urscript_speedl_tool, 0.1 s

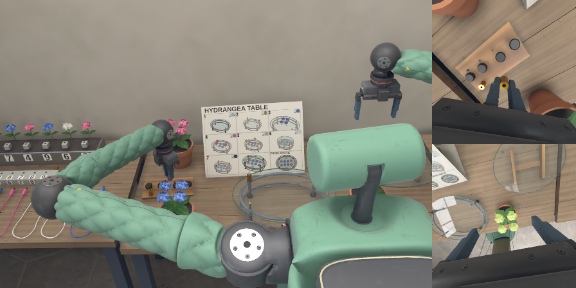R 479 785 1183, 0 100 0, 100 0 -1, 110. L -261 1057 1252, -1 100 0, 66 1 -75, 17. Camera 1168, -4 59 81, 100 7 0

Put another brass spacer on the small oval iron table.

speedl(in_tool([0.006, -0.002, 0.003, 0.00, 0.00, 0.00]), a=5) # right
rq_move(0) # right
speedl(in_tool([0.167, 0.170, -0.051, 0.00, 0.00, 0.00]), a=5) # left
rq_move(255) # left
